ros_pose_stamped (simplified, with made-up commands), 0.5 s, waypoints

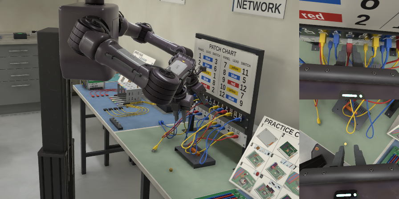R 411 36 264, 14 34 -93, 93 -38 0, 23. L 536 343 247, 52 26 -81, 46 -89 1, 13. Base. Camera 336 -1365 805, -4 95 -31, 100 6 4
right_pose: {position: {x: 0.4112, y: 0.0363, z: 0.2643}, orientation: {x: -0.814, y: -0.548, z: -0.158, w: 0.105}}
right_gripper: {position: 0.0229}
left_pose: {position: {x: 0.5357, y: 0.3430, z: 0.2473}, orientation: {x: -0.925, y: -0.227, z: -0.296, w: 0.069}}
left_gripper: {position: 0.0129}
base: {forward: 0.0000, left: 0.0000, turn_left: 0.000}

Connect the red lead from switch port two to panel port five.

right_pose: {position: {x: 0.4113, y: 0.0362, z: 0.2643}, orientation: {x: -0.816, y: -0.548, z: -0.153, w: 0.104}}
left_pose: {position: {x: 0.5442, y: 0.3481, z: 0.2451}, orientation: {x: -0.925, y: -0.227, z: -0.296, w: 0.070}}
left_gripper: {position: 0.0000}
base: {forward: -0.0001, left: 0.0000, turn_left: 0.000}
